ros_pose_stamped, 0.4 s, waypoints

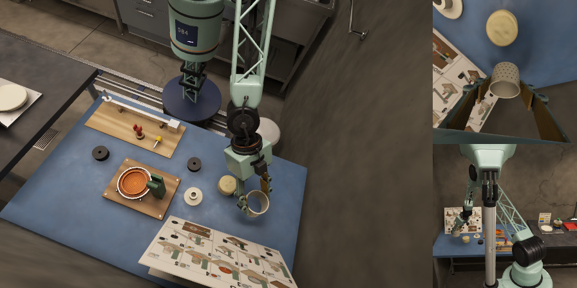R 855 567 103, 34 45 -83, -80 60 0, 81. Camera 1091 401 830, -48 -4 -88, -33 94 13
pose: {position: {x: 0.8552, y: 0.5669, z: 0.1032}, orientation: {x: -0.429, y: 0.854, z: 0.132, w: 0.263}}
gripper: {position: 0.0805}

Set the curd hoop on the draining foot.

pose: {position: {x: 0.8477, y: 0.4259, z: 0.1299}, orientation: {x: -0.346, y: 0.892, z: 0.108, w: 0.269}}
gripper: {position: 0.0727}
